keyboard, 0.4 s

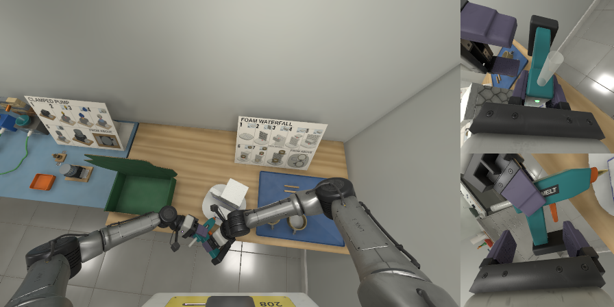R -65 801 -68, -54 76 -36, 57 64 51, 84. L -122 838 -51, 83 39 -40, -54 75 -38, 32. Base. Head 0 69. Camera 982, 0 93 36, 100 0 0

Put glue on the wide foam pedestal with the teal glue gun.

R> d1 f2 L> d2 r1 x32
